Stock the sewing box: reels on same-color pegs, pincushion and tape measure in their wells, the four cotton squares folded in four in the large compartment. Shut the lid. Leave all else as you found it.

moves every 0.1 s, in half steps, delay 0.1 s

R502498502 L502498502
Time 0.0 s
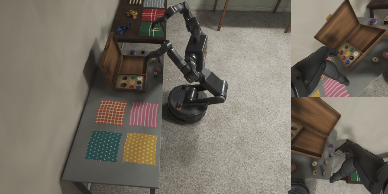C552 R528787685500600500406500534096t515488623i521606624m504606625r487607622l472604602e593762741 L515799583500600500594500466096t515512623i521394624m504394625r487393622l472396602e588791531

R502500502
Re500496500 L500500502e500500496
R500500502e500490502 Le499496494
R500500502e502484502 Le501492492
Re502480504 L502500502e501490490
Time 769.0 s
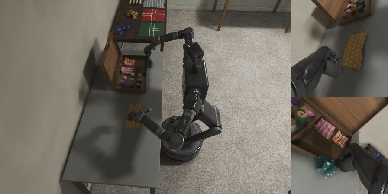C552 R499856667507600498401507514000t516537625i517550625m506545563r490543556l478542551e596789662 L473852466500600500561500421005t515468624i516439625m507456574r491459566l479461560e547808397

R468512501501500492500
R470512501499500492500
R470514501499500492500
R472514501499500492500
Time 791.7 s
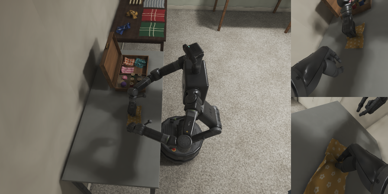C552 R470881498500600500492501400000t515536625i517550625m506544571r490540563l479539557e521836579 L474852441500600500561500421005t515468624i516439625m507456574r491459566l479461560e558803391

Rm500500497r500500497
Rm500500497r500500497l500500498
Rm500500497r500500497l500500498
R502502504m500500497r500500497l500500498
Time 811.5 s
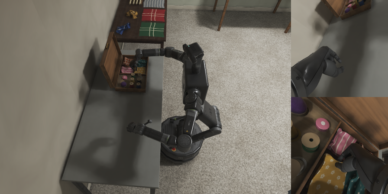C552 R467877638526597496404526514000t515536625i517550625m506545563r490543556l478542551e556826646 L474852441500600500561500421005t515468624i516439625m507456574r491459566l479461560e558803391

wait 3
Rt503527488i505474486m500500501r500499501l500500501
Rt502513495i502490495m500499505r500498503l501498502
Rt500497499i498512501m500500506r500497508l501499504
Rt500491500i498516500m500498508r500499505l500498504
Rt500489500i498516499m500500507r500500503l500499503
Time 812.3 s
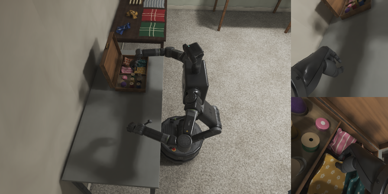C552 R467877638526597496404526514006t515532624i516562625m506543571r490541562l478540555e556826646 L474852441500600500561500421005t515468624i516439625m507456574r491459566l479461560e558803391

Rt500492501i499509500m500499504r500500502
Rt500498500i500503500m500500502l500500502
Rm500500501r500500502
Ri500499500r500500502l500500502
Rr500500502
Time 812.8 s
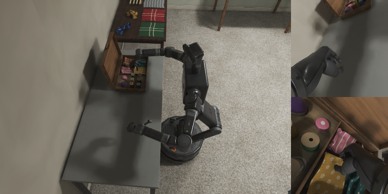C552 R467877638526597496404526514013t515527624i516567625m506543574r490540565l478540558e556826646 L474852441500600500561500421005t515468624i516439625m507456574r491459566l479461560e558803391

Rl501500501
Rl501500501
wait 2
R502494500
R502488500
R502476502500500504500
R502468502501500506500
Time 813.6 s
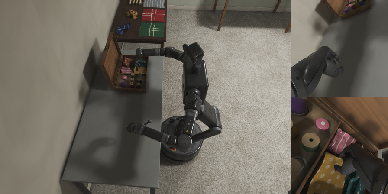C552 R467876638525597496404526514013t515527624i515567625m506543574r490540566l479540559e556825647 L474852441500600500561500421005t515468624i516439625m507456574r491459566l479461560e558803391

R502462502501498508500
R502456502501498508500
R507456507501498510500
R513460513501498510500
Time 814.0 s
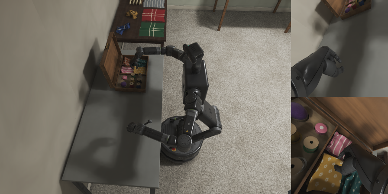C552 R467868639520598497403520513013t515527624i515567625m506543574r490540566l479540559e559822650 L474852441500600500561500421005t515468624i516439625m507456574r491459566l479461560e558803391

R522470522501498508500
R525476528501496508500
R527484534501496508500
R529484533501496508500
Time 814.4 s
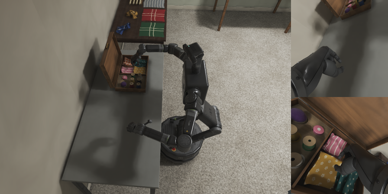C552 R471863643514599499402514511013t515527624i515567625m506543574r490540566l479540559e567819654 L474852441500600500561500421005t515468624i516439625m507456574r491459566l479461560e558803391

R529484535501496508500
R527484532501496508500
R525486530501498506500
R520490524500498504500
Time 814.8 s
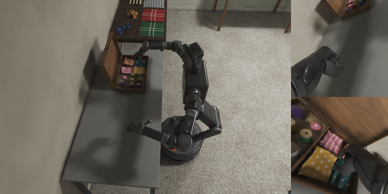C552 R477859651508600500401508508013t515527624i515567625m506543574r490540566l479540559e575814658 L474852441500600500561500421005t515468624i516439625m507456574r491459566l479461560e558803391

R514492517500498504500
R509494511
hold
hold
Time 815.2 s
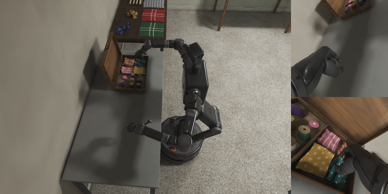C552 R479858654506600500400506507013t515527624i515567625m506543574r490540566l479540559e578812659 L474852441500600500561500421005t515468624i516439625m507456574r491459566l479461560e558803391

hold
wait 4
R498500502498500500500
R499502506
R497504512496502502500e502494502
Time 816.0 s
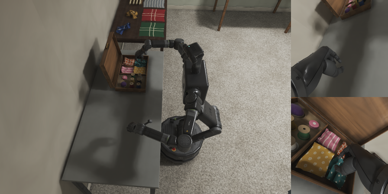C552 R479859654506600499400506508013t515527624i515567625m506543574r490540566l479540559e578812659 L474852441500600500561500421005t515468624i516439625m507456574r491459566l479461560e558803391

R498506518496502502500
R496508524494502503500
R495512527492500503500
R493512529492500503500
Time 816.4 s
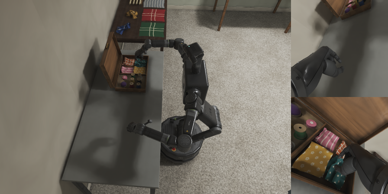C552 R478860658504600496400505508013t515527624i515567625m506543574r490540566l479540559e578812659 L474852441500600500561500421005t515468624i516439625m507456574r491459566l479461560e558803391

R495512529492502503500
R495510529494502505500
R495510529494502505500
R495510529492502503500
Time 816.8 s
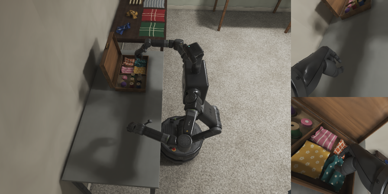C552 R477863664502600491400503509013t515527624i515567625m506543574r490540566l479540559e577814658 L474852441500600500561500421005t515468624i516439625m507456574r491459566l479461560e558803391

R495512529492502503500
R495512529494502503500
R495512527494502503500
R494516525494502503500
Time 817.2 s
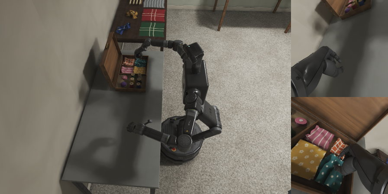C552 R476866669500599485401502510013t515527624i515567625m506543574r490540566l479540559e575816657 L474852441500600500561500421005t515468624i516439625m507456574r491459566l479461560e558803391

R496522520494502503500
R497528510
R500532504
R500534498
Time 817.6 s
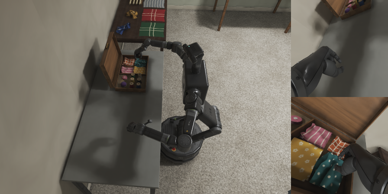C552 R475871673499598482401501511013t515527624i515567625m506543574r490540566l479540559e573819655 L474852441500600500561500421005t515468624i516439625m507456574r491459566l479461560e558803391

R502532496
R501522486
R500512474
R499504464
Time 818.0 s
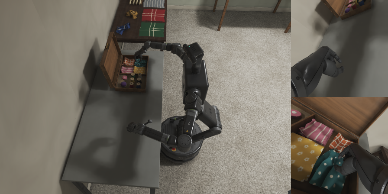C552 R475877671499598482401501511013t515527624i515567625m506543574r490540566l479540559e573821655 L474852441500600500561500421005t515468624i516439625m507456574r491459566l479461560e558803391

R499500464
R501500464
R501500464
R499500468
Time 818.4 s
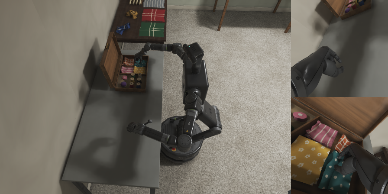C552 R474878663498598482401500511013t515527624i515567625m506543574r490540566l479540559e575821655 L474852441500600500561500421005t515468624i516439625m507456574r491459566l479461560e558803391

R500500474
R498500482
R499500490
R499500494
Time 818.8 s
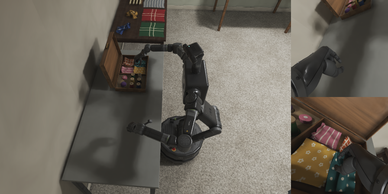C552 R474878659499598482401501511013t515527624i515567625m506543574r490540566l479540559e575822655 L474852441500600500561500421005t515468624i516439625m507456574r491459566l479461560e558803391

hold
hold
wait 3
R500500500
hold
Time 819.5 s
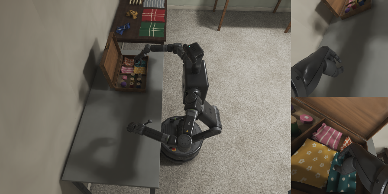C552 R474878658499598482401501511013t515527624i515567625m506543574r490540566l479540559e575822655 L474852441500600500561500421005t515468624i516439625m507456574r491459566l479461560e558803391

R500502500
hold
R502502498
R502502498
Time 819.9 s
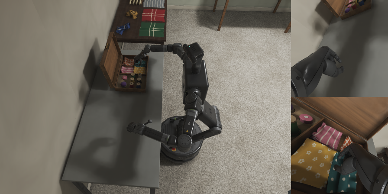C552 R474879658498598482401500511013t515527624i515567625m506543574r490540566l479540559e575822655 L474852441500600500561500421005t515468624i516439625m507456574r491459566l479461560e558803391

R502502500
R500502500
R500502500
Ri499499500
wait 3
R500496500
R502490500
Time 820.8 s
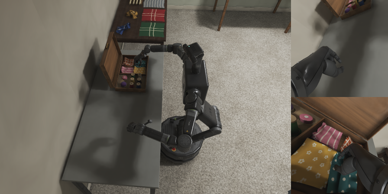C552 R474879658498598482401500511013t515527624i515566625m506543574r490540566l479540559e575822655 L474852441500600500561500421005t515468624i516439625m507456574r491459566l479461560e558803391

R502478500
R500468500
R500456500
R502452502
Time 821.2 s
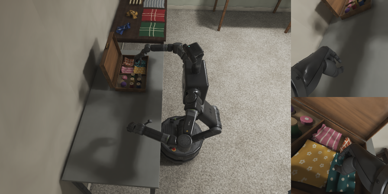C552 R474875658498598482401500511013t515527624i515566625m506543574r490540566l479540559e576820656 L474852441500600500561500421005t515468624i516439625m507456574r491459566l479461560e558803391

R503450506
R503454512502498500500
R506462522506498499500
R511470531508498499500
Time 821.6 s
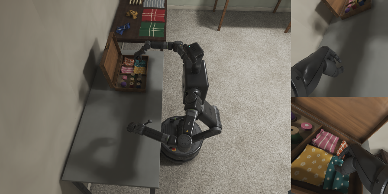C552 R475865661499599484401500510013t515527624i515566625m506543574r490540566l479540559e576816657 L474852441500600500561500421005t515468624i516439625m507456574r491459566l479461560e558803391

R512474537508498499500
R512476537506498499500
R512478537508498499500
R514480537508498499500
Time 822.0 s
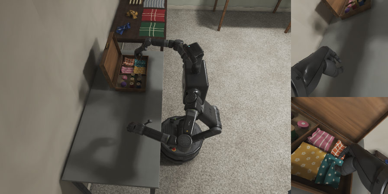C552 R477860669499599489400500509013t515527624i515566625m506543574r490540566l479540559e578813658 L474852441500600500561500421005t515468624i516439625m507456574r491459566l479461560e558803391

R512480537508498499500
R512480537508498499500
R512478537508498499500
R512478537508498499500
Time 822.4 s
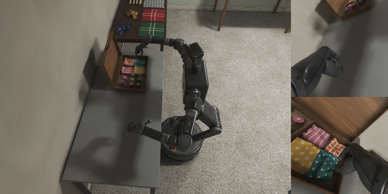C552 R479857676500600494400500508013t515527624i515566625m506543574r490540566l479540559e578811659 L474852441500600500561500421005t515468624i516439625m507456574r491459566l479461560e558803391

R511480533508498499500
R509484527506500499500
R506488520504500500500
R503492512
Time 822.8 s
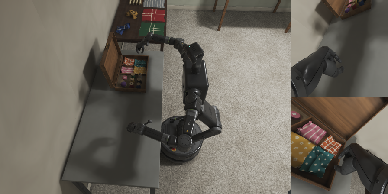C552 R481853683500600499400501507013t515527624i515566625m506543574r490540566l479540559e578810659 L474852441500600500561500421005t515468624i516439625m507456574r491459566l479461560e558803391

R502496504502500500500
hold
hold
hold
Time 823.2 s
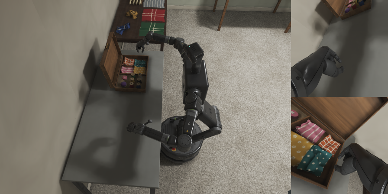C552 R482853684501600500400501507013t515527624i515566625m506543574r490540566l479540559e579810659 L474852441500600500561500421005t515468624i516439625m507456574r491459566l479461560e558803391

R500494500 L500494498
R500482500500500502500e500490498 L500482498e502494502
R500464498e499480494 L502464500e502484504
R502448498e497470492 L502450500e503474506
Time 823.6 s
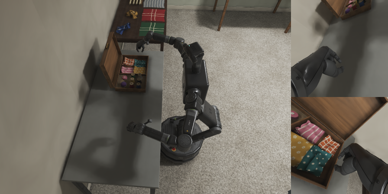C552 R481849684500600500400500507013t515527624i515566625m506543574r490540566l479540559e579808659 L474848441500600500562500421005t515468624i516439625m507456574r491459566l479461560e559801391

R502444498e493468493 L502444500e501472506
R500442500e493466493 L500442498e500470504
R500446500e493466495 L500448500e500470504
R500456500e495470494 L500458500e500472504
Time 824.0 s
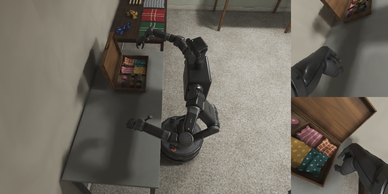C552 R482836684500600500400500507013t515527624i515566625m506543574r490540566l479540559e577801657 L474835441500600500562500421005t515468624i516439625m507456574r491459566l479461560e559795393

R500462498e495472494 L500462500e500474504
R500460500e493472493 L500462498e499476506
R502466498e493472493 L500466498e501476506
R502480498e495482492 L500478498e501486506
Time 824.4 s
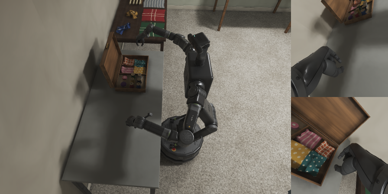C552 R482830684500600500400500507013t515527624i515566625m506543574r490540566l479540559e576795656 L474829441500600500562500421005t515468624i516439625m507456574r491459566l479461560e559790394

Re496496496 L500492500e500500504
hold
R502496500
hold
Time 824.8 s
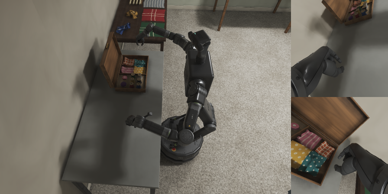C552 R481829684500600500400500507013t515527624i515566625m506543574r490540566l479540559e576795655 L474828441500600500562500421005t515468624i516439625m507456574r491459566l479461560e558790394

hold
R497492494502500500500
R493486489
R486478477504500504500
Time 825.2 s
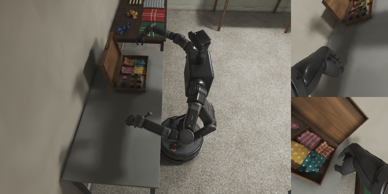C552 R481828683500600501400500507013t515527624i515566625m506543574r490540566l479540559e576794655 L474828441500600500561500421005t515468624i516439625m507456574r491459566l479461560e558790394

R481472470507500505500
R478466462507500505500
R474460456507500507500
R470458455509500507500
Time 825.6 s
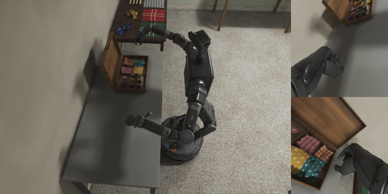C552 R475821675495600506400495507013t515527624i515566625m506543574r490540566l479540559e575794655 L474828441500600500561500421005t515468624i516439625m507456574r491459566l479461560e558790394

R470456455509502507500
R469458453509502507500
R472458454509500509500
R472458454509500509500
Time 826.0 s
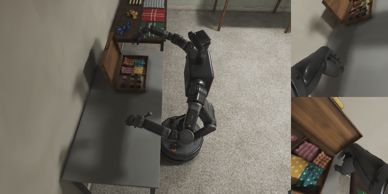C552 R469814667491599512401490507013t515527624i515566625m506543574r490540566l479540559e570794654 L474828441500600500561500421005t515468624i516439625m507456574r491459566l479461560e558790394

R470458455509500507500
R468460457511502507500
R466460457511502507500
R464462459511502507500
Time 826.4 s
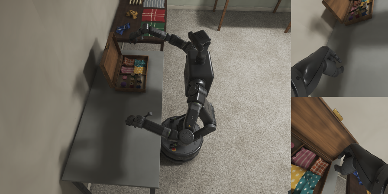C552 R462806658486597519402484507013t515527624i515566625m506543574r490540566l479540559e563795651 L474828441500600500561500421005t515468624i516439625m507456574r491459566l479461560e558790394

R462464461513502507500
R460466464513504507500
R459468466515504507500
R459470466515504507500
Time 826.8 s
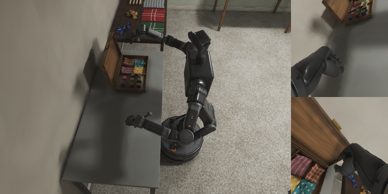C552 R453799651482594528403479508013t515527624i515566625m506543574r490540566l479540559e554794646 L474828441500600500561500421005t515468624i516439625m507456574r491459566l479461560e558790394

R459470468515502507500
R459468466515502509500
R459468468515504509500
R459470468515504507500
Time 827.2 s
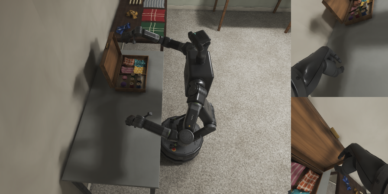C552 R444793645478590538404473508013t515527624i515566625m506543574r490540566l479540559e545793640 L474828441500600500561500421005t515468624i516439625m507456574r491459566l479461560e558790394

R459468468515504507500
R457470466515504507500
R457472468515504507500
R451478471513502505500
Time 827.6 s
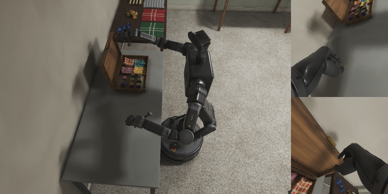C552 R434787638476584548405469507013t515527624i515566625m506543574r490540566l479540559e536790633 L474828441500600500561500421005t515468624i516439625m507456574r491459566l479461560e559790394

R445482473511502505500
R440492480508502503500
R436502484506502501500
R435508488506502499500
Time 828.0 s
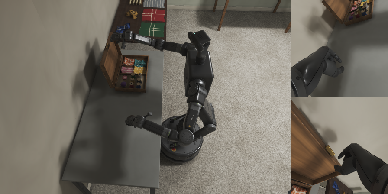C552 R422785634476581554406467507013t515527624i515566625m506543574r490540566l479540559e526785622 L474828441500600500561500421005t515468624i516439625m507456574r491459566l479461560e559790394

R435508490
R441506492504500500500
R453506492
R467504495502500500500
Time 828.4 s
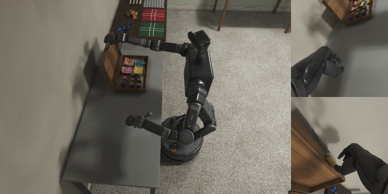C552 R408787631477580556405468507013t515527624i515566625m506543574r490540566l479540559e519777609 L474828441500600500561500421005t515468624i516439625m507456574r491459566l479461560e559790394

R482502500
R494498503
hold
R502498502
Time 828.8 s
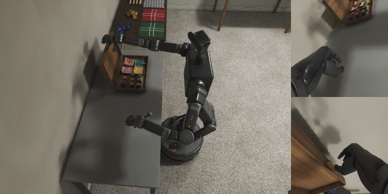C552 R406787631477579556405468507013t515527624i515566625m506543574r490540566l479540559e517774605 L474828441500600500561500421005t515468624i516439625m507456574r491459566l479461560e559790394

hold
hold
R504500502
R504502502500502498500
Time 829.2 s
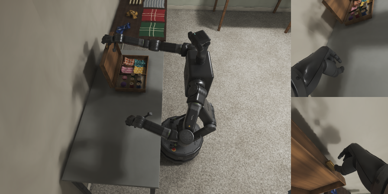C552 R406787631477579556405468506013t515527624i515566625m506543574r490540566l479540559e517774605 L474828441500600500561500421005t515468624i516439625m507456574r491459566l479461560e559790394

R506504503500502496500
R504506502500500496500
R506510503499500494500
R506512503499500494500
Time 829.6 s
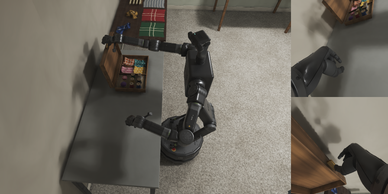C552 R406789631480580556405471507013t515527624i515566625m506543574r490540566l479540559e516773604 L474828441500600500561500421005t515468624i516439625m507456574r491459566l479461560e559790394

R506510503499500494500
R504510502499500494500
R504504502
R504502500500500498500
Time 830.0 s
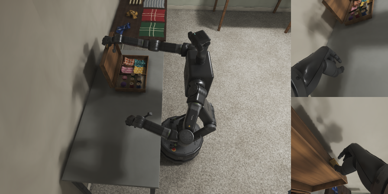C552 R407791631483581556403475507013t515527624i515566625m506543574r490540566l479540559e516772602 L474828441500600500561500421005t515468624i516439625m507456574r491459566l479461560e559790394

hold
hold
R504498504
hold
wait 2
